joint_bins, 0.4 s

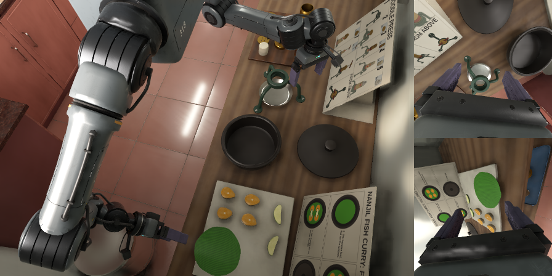R joints -18 70 -95 92 72 -8 -21, 99 -462 140, 74 1 -67, -67 -2 -74, 94. L joints -1 6 -22 110 40 -107 118, 390 156 242, 0 -12 -99, -72 -69 8, 94. Torso joints 677. Base. Camera 337 -529 1120, -22 39 -90, 95 28 -11

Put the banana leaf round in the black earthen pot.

130 91 138 69 113 134 150 146 128 128 128 128 128 128 128 255 128 128 128 128
